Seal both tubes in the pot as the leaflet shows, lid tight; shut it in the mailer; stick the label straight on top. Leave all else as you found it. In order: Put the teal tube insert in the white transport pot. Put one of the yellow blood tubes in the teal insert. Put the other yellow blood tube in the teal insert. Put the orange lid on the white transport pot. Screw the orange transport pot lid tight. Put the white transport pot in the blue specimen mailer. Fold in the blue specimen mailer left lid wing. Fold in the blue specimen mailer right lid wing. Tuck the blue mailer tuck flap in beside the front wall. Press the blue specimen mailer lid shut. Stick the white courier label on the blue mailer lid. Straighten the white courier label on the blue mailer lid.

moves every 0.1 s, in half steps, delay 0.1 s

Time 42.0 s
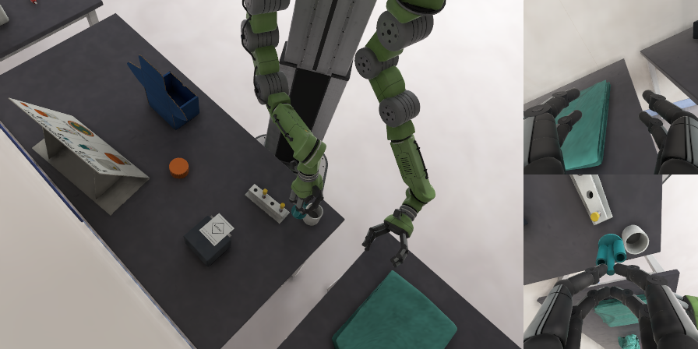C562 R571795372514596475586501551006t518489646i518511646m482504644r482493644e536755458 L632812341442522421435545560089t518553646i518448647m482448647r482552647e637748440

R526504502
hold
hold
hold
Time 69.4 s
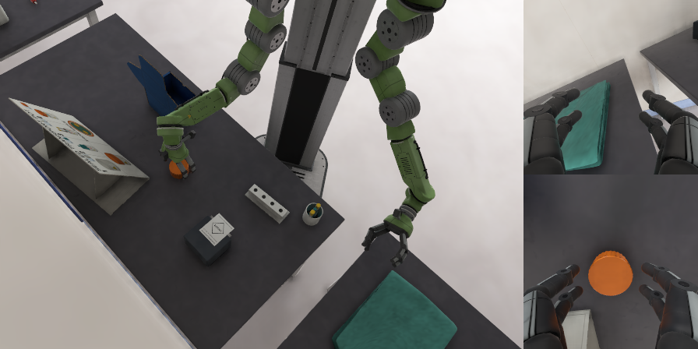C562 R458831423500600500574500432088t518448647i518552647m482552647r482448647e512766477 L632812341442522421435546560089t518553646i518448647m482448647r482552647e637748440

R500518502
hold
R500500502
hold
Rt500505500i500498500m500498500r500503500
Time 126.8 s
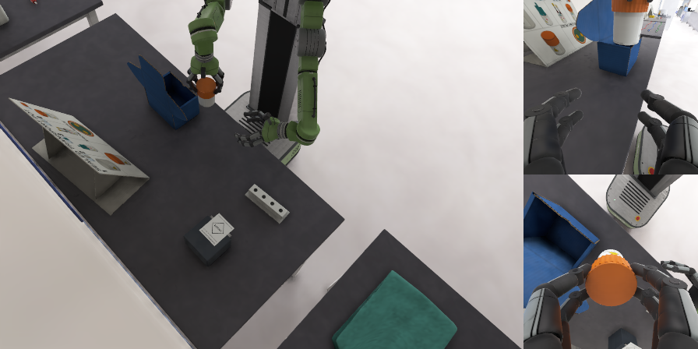C562 R481786480500600500600500497051t519467646i518535646m482535646r482466646e488747552 L517817459413541529531500595085t519551647i518450647m482450647r482551647e569752507

Ri502448474m502448474r502551476 B496495496
Ri502448474m502448474r502551476 B496496496
Ri502448474m502448474r502551476 B496496495
Ri502448474m502448474r502551476 B497496495
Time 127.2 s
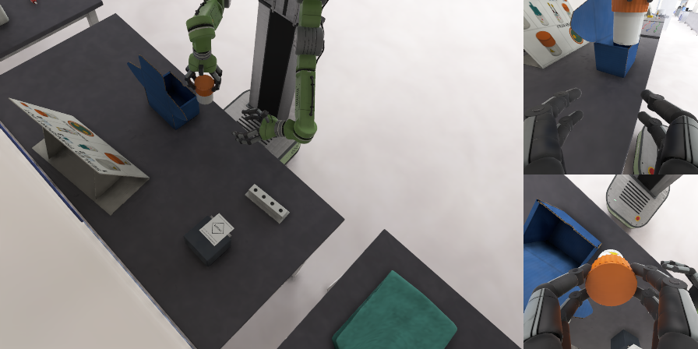C562 R479786483500600500600500496051t519467646i518535646m482535646r482466646e488747555 L515817462414541530532500595085t519551647i518450647m482450647r482551647e568752509

Ri502448474m502448474r502551476 B497496496
Ri502448474m502448474r502551476 B497496496
Ri502448474m502448474r502551476 B497496496
Ri502448474m502448474r502551476 B497496496
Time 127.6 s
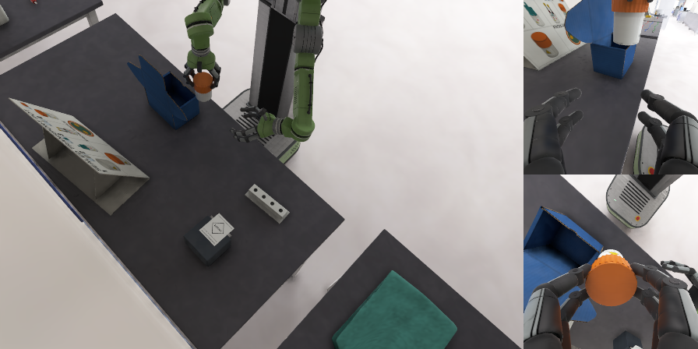C562 R478786485500600500600500495051t519467646i518535646m482535646r482466646e487747558 L513817464414541531534500594085t519551647i518450647m482450647r482551647e567752511

Ri502448474m502448474r502551476 B497496497
Ri502448474m502448474r502551476 B497497497
Ri502448474m502448474r502551476 B498497497
Ri502448474m502448474r502551476 B498497497
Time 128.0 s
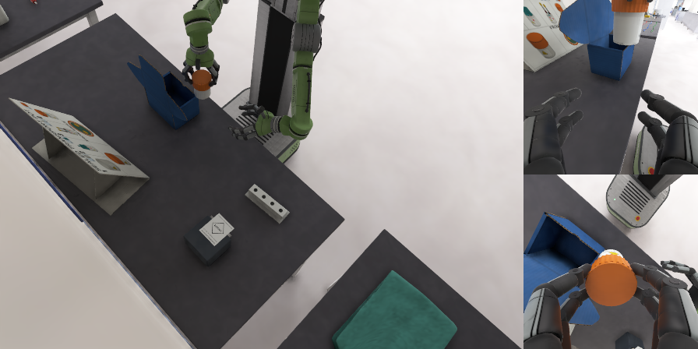C562 R476786488500600500600500493051t519467646i518535646m482535646r482466646e486747561 L511817467414541532535500594085t519551647i518450647m482450647r482551647e566752513

Ri502448475m502448475r502551477 B498497497
Ri502448475m502448475r502551477 B498498498
Ri502448474m502448474r502551476 B498498498
Ri502448474m502448474r502551476
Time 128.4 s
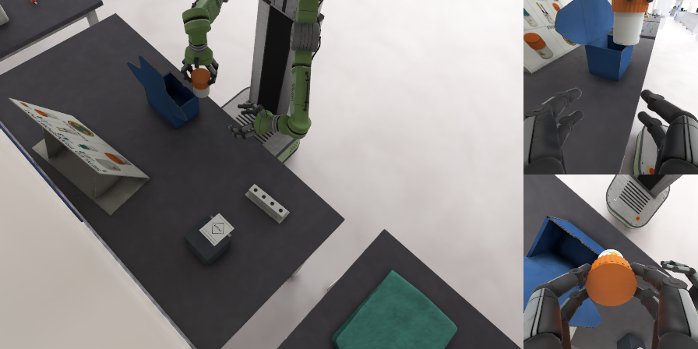C562 R475786490500600500600500493051t519467646i518535646m482535646r482466646e486747562 L510817468415541532535500594085t519551647i518450647m482450647r482551647e565752514

Ri502448474m502448474r502551476 B499499498
Ri502448474m502448474r502551476 B499499499
Ri502448474m502448474r502551476
Ri502448475m502448475r502551477 B499499499
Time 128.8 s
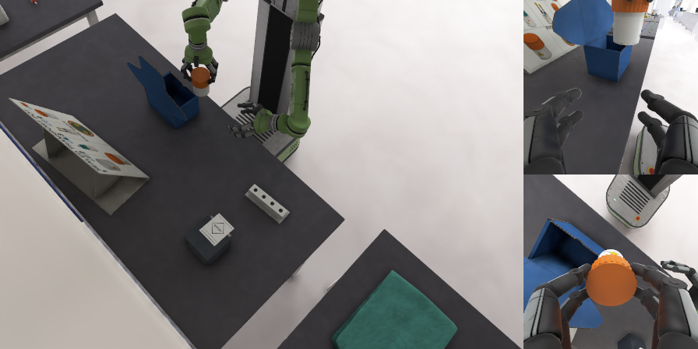C562 R475786491500600500600500492051t519467646i518535646m482535646r482466646e486747563 L510817469415541533536500593085t519551647i518450647m482450647r482551647e565752515

Ri502448475m502448475r502551477
Ri502448474m502448474r502551476
Ri502448474m502448474r502551476
Ri502448474m502448474r502551476
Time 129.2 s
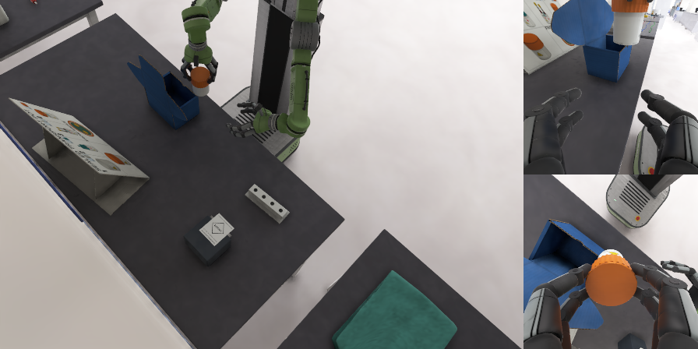C562 R475786491500600500600500492051t519467646i518535646m482535646r482466646e486747564 L510817469415541533536500593085t519551647i518450647m482450647r482551647e564752515

Ri502448475m502448475r502551477 B500499500
Ri502448475m502448475r502551477 B499499499
Ri502448474m502448474r502551476 B499498498
Ri502448474m502448474r502551476 B498498498
Ri502448474m502448474r502551476 B498498498
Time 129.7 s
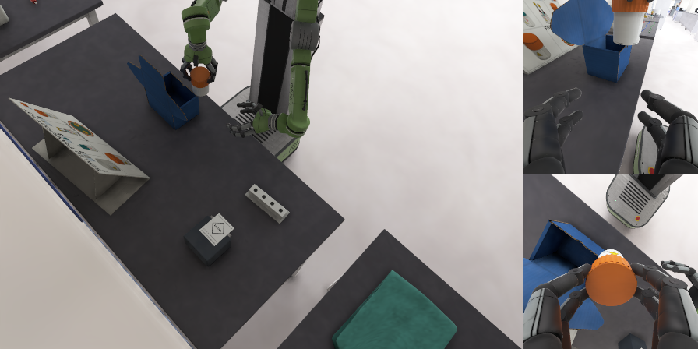C562 R474786492500600500600500492051t519467646i518535646m482535646r482466646e486747564 L509818470415541533536500593085t519551647i518450647m482450647r482551647e564752515

Ri502448475m502448475r502551477 B498498497
Ri502448475m502448475r502551477 B498497497
Ri502448474m502448474r502551476 B497496497
Ri502448474m502448474r502551476 B497496496
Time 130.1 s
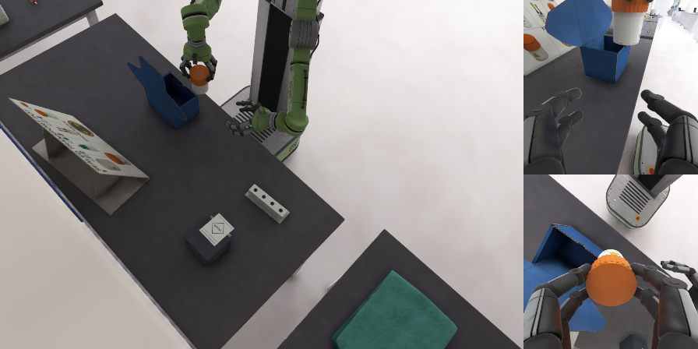C562 R473786494500600500600500491051t519467646i518535646m482535646r482466646e485747566 L508817471415541534537500593085t519551647i518450647m482450647r482551647e563752516

Ri502448474m502448474r502551476 B497496496
Ri502448475m502448475r502551477 B497496496
Ri502448475m502448475r502551477 B496496496
Ri502448475m502448474r502551476 B496496495
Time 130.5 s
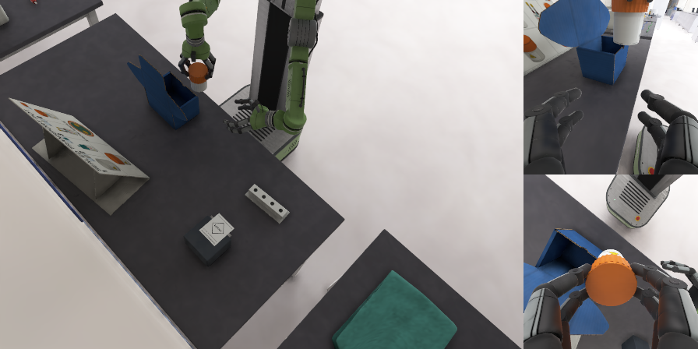C562 R472786496500600500600500490051t519467646i518535646m482535646r482466646e485747569 L507817474416541534538500593085t519551647i518450647m482450647r482551647e562752518

Ri502448475m502448474r502551476 B497495495
Ri502448474m502448474r502551476 B497495496
Ri502448474m502448474r502551476 B497496496
Ri502448475m502448475r502551477 B496496496
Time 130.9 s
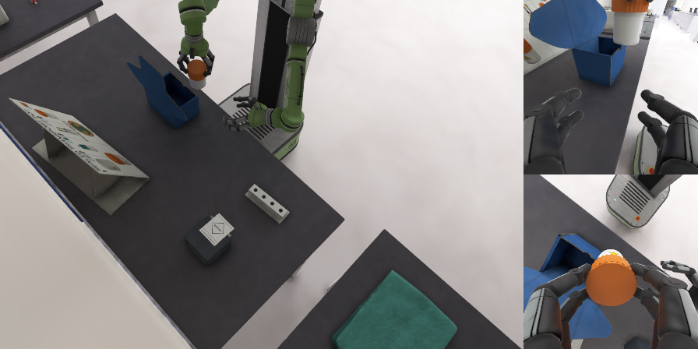C562 R471786500500600500599500489051t519467646i518535646m482535646r482466646e484747572 L505817476416541536539500592085t519551647i518450647m482450647r482551647e561752520

Ri502448475m502448475r502551477 B497496496
Ri502448475m502448474r502551476 B497496496
Ri502448475m502448474r502551476 B497497496
Ri502448475m502448474r502551476 B497497497
